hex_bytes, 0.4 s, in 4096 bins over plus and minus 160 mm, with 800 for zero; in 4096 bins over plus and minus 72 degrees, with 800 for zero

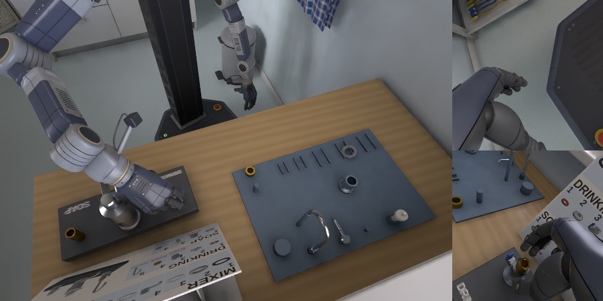R -139 597 229, 15 97 21, 82 0 -58, 40, tips 15 19 124, 24 74 126, 6 75 125, -10 40 66, -21 40 59. L 76 1070 942, -28 87 40, -50 -49 72, 96, tips 15 12 123, 21 -106 124, 4 -106 125, -13 -107 122, -28 -104 102. Base. Camera 1505, 0 86 50, 100 0 0

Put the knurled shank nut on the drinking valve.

ABC9446C182479C7629428008008008008008008008008008008008008077FA80F800800800800800800000800800800800800800800800800800800800800800800800800800
